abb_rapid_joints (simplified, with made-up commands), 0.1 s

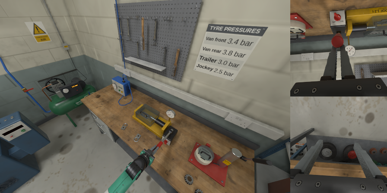R joints -31 40 15 0 -55 31, 338 6 983, 0 0 -100, 0 100 0, 80. L joints -2 15 68 -3 -23 4, 552 188 1131, 87 -1 -50, 0 100 -1, 8. Torso joints 603. Base. Camera 267 54 1850, 59 48 -64, 63 -77 0
T_ROB_R: MoveAbsJ [-31.4,40.0,14.9,0.0,-54.9,31.4], v10, fine, tool0;
T_ROB_R: g_MoveTo 80.0;
T_ROB_L: MoveAbsJ [-1.8,15.1,67.7,-3.2,-22.9,4.2], v10, fine, tool0;
T_ROB_L: g_MoveTo 7.7;
Set_torso [602.6];
Set_base [0.0,0.0,0.0];

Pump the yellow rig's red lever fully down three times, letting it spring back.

T_ROB_L: MoveAbsJ [-1.7,14.4,62.2,-3.3,-19.5,4.3], v300, fine, tool0;
T_ROB_L: g_MoveTo 8.7;
Set_torso [601.7];
Set_base [0.1,-0.2,0.0];
